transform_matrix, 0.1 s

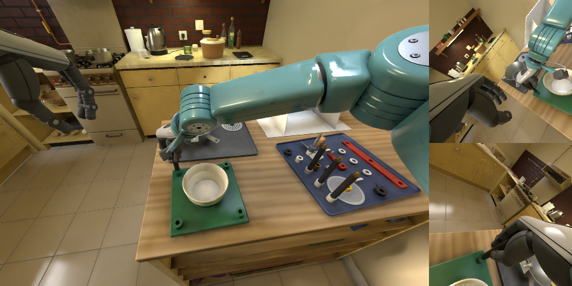R 483 135 966, 2 3 -100, 64 76 4, 7, tips 16 34 124, 25 54 125, 7 57 125. L 383 238 1162, 0 0 -100, -99 14 0, 25, tips 15 -27 124, 23 -66 126, 6 -67 125. Base. Camera 179 3 1300, 74 2 -67, 3 -100 0
right matrix: -0.765 0.644 0.024 0.483 0.644 0.764 0.027 0.135 -0.001 0.036 -0.999 0.966; gripper: 0.007; thumb: 0.016 0.034 0.124; index: 0.025 0.054 0.125; middle: 0.007 0.057 0.125
left matrix: -0.142 -0.990 0.001 0.383 -0.990 0.142 0.005 0.238 -0.005 0.000 -1.000 1.162; gripper: 0.025; thumb: 0.015 -0.027 0.124; index: 0.023 -0.066 0.126; middle: 0.006 -0.067 0.125
base: 0.000 0.000 0.000

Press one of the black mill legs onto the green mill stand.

right matrix: -0.765 0.644 0.024 0.483 0.644 0.764 0.027 0.135 -0.001 0.036 -0.999 0.964; gripper: 0.000; thumb: 0.017 0.054 0.116; index: 0.022 0.045 0.121; middle: 0.005 0.045 0.119
left thumb: 0.015 -0.026 0.125
